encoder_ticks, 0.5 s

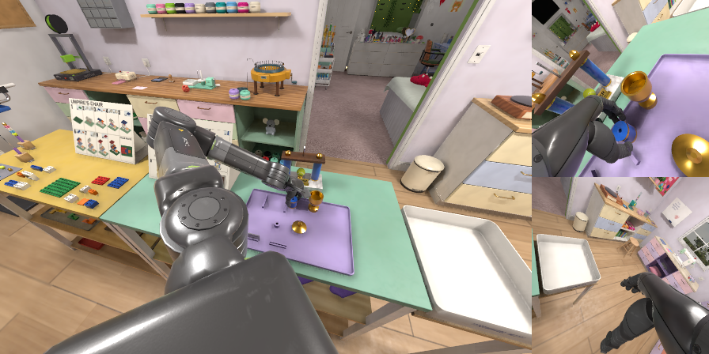R joints 97 50 -62 113 -107 100 -124, 456 -209 381, 0 0 -100, 100 0 0, 96, tips 15 -12 123, 21 106 124, 4 106 125, -13 107 122, -28 104 102. L joints 85 98 -118 121 29 -45 80, 325 476 38, -1 -1 -100, -90 -43 1, 40, tips 15 -19 124, 24 -73 126, 6 -74 125, -10 -40 66, -22 -39 60. Torso joints 335. Base. Head 66 42. Camera 32 78 612, 29 67 -68, 91 -41 -1
3154,2620,1339,3332,836,3186,642,96,15,-12,123,21,106,124,4,106,125,-13,107,122,-28,104,102,3011,3162,702,3426,2377,1535,2958,40,15,-19,124,24,-73,126,6,-74,125,-10,-40,66,-22,-39,60,335,0,0,2048,2796,2529

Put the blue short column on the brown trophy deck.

3154,2620,1339,3332,836,3186,642,96,15,-12,123,21,106,124,4,106,125,-13,107,122,-28,104,102,3010,3161,701,3427,2374,1535,2962,15,15,-21,124,23,-62,126,6,-64,125,-10,-40,66,-21,-39,60,335,0,0,2048,2795,2529
